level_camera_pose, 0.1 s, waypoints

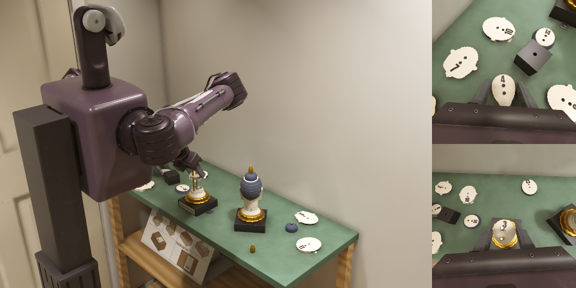R -98 806 1550, 36 82 45, 78 0 -62, 46. L -246 932 1818, 52 82 -23, -40 -1 -92, 53. Base. Camera 948, -1 41 91, 100 3 0
R476702637536582545578500438046 L438733705552582477460499408053 B500500500

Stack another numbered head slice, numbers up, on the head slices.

R475713637535582545579500438040 L438733705552582476459500409044
